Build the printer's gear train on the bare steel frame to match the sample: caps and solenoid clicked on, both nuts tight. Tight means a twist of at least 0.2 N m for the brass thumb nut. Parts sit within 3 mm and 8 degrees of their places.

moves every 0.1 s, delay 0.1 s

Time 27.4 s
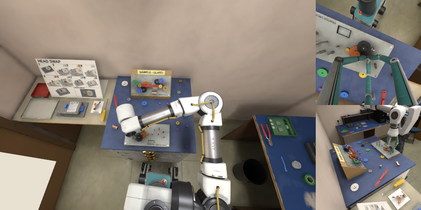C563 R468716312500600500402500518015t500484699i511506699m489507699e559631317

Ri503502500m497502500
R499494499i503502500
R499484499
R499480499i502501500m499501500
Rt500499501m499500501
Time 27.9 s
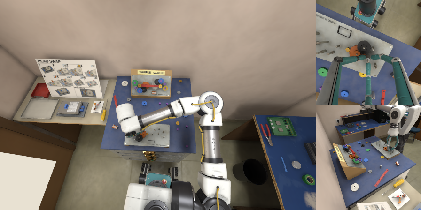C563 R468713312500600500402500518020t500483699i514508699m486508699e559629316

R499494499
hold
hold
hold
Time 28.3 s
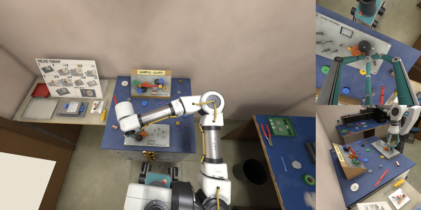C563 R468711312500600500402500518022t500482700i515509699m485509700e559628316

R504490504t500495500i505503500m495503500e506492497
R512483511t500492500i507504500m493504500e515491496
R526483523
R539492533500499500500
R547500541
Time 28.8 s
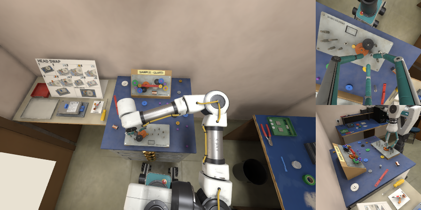C563 R474706317500600500402500518037t500475700i522512699m479512700e568626315

R550504544
R549505543e542510492
R549505543
R548505543
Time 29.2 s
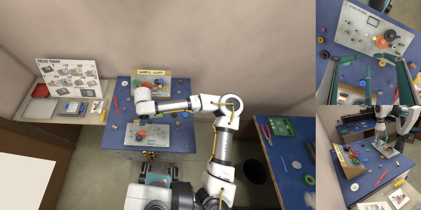C563 R491708332499600499401500517038t500474700i522513699m478513700e583630312

R548505543
R549506543501499499500
R549506543e527511491
R549505543e521507492
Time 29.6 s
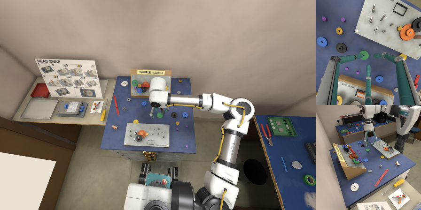C563 R509710348500600499401500516038t500474700i522513699m478513700e593635309

R549505543
R548505543
R548505544
R546505546
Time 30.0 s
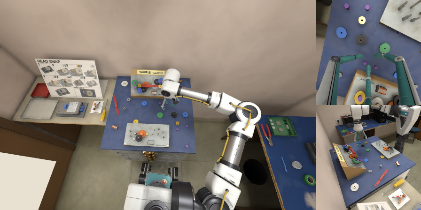C563 R526712364500600500401500516038t500474700i522513699m478513700e599638306

R542505549e497508503
R534506553
R526507556501499499500
R518515551
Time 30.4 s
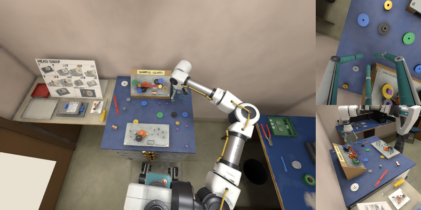C563 R541714382500600499401500516038t500474700i522513699m478513700e595642310

R512523542
R506526526
R501524512
R499515502
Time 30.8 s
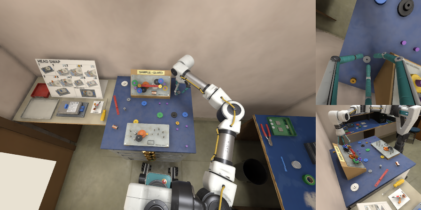C563 R546722396500600499401500515038t500474700i522513699m478513700e587648313

R499507499501500500500
hold
hold
R498500499t500503500i498499500m502498500
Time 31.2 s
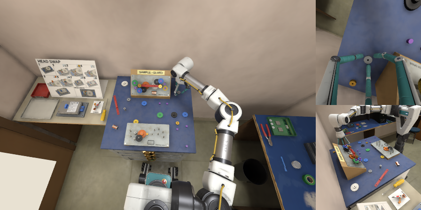C563 R546725397500600500401500515037t500475700i522513699m479513699e587649314

R498499499t500505500i496498500m504497500
Rt500506500
R498499499t500506500i496498500m504497500
Rt500505500i496498500m504498500
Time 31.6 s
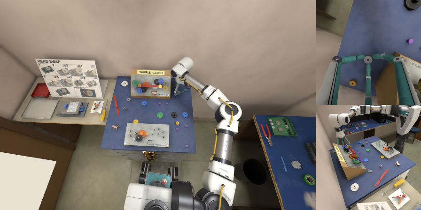C563 R545725397500600500401500515027t500480700i518511699m482510699e587649314

Rt500506500i496497500m504498500
Rt500506500i496497500m505498500
R499499499t500503499i496498499m504498499
Rt500507497i491495496m509494496
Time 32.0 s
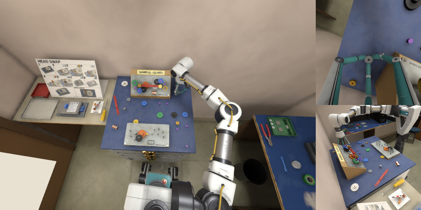C563 R545725397500600500401500515023t500484700i516510700m484510700e587649314

Rt500511495i486492494m514491494
Rm514491494
R499496498m514492495
R499486496e501491499
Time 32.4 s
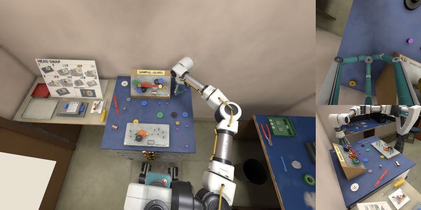C563 R545725397500600500401500515021t500485699i515509699m485509699e587649314

R500475490500499500500
R503470474i486492495
R503474456500498500500
R497481444500498500500e542486477
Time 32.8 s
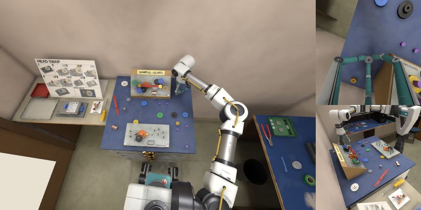C563 R546716388500600500401500514021t500485699i515509699m485509699e595643309

R487487441500498500500
R472492444499498500500
R460493449499498500500
R452494454499498500500
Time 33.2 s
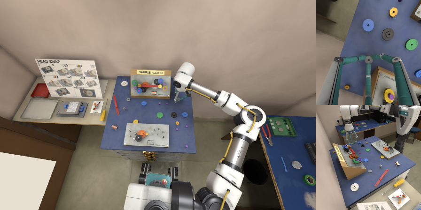C563 R538713370500600501401500512021t500485699i515509699m485509699e603639304

R449494457499498500500e489493505
R448494459499498500500e485492507
R448493460499498500500e481489508
R448493460499497500500
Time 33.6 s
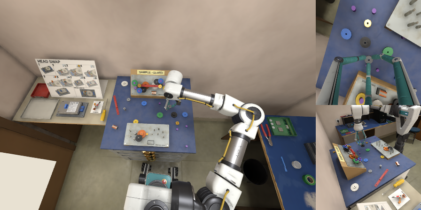C563 R521711355501600501400501509021t500485699i515509699m485509699e598636306

R448493460
R448494459499498501500
R448494459499498501500
R448493459
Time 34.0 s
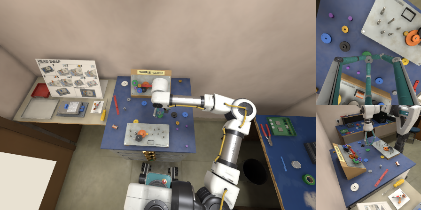C563 R503710341500600500400500506021t500485699i515509699m485509699e589633310

R448493460500498500500
R448494460500498500500e462488508
R448494460500497500500t500509498
R448494459
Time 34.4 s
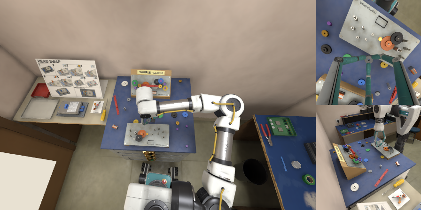C563 R485708327501600500400501504021t500485699i515509699m485509699e575629314

R448494460500498500500
R448496460499498501500
R450498461499498501500
R460506468500498501500
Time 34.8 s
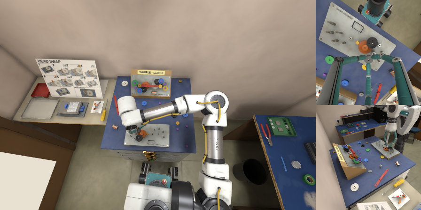C563 R467706313500600500400500501021t500484699i515509699m485509699e558627316

R472512477e474502501
R485511488500499500500
hold
R498501498
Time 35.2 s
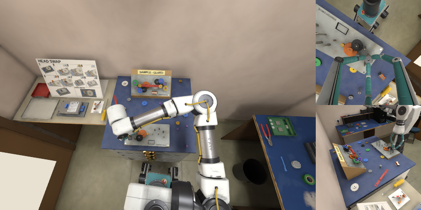C563 R461710308501600500400501500021t500484699i515509699m485509699e551627316

hold
hold
R501500499
R502501500
R502501500
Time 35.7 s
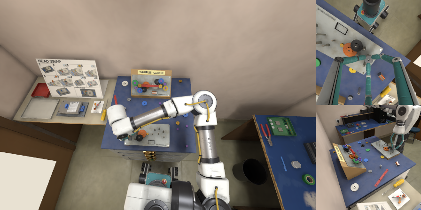C563 R461710308500600500400500500021t500484699i515509699m485509699e552628316

R501502500
R499503499
R499504499
R499504499
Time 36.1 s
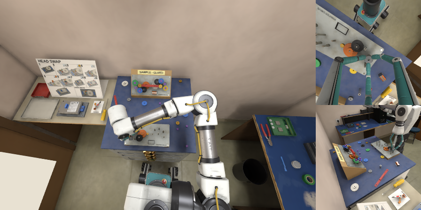C563 R461711308500600500400500500021t500484699i515509699m485509699e552628316

R499503499
R499502499
hold
hold
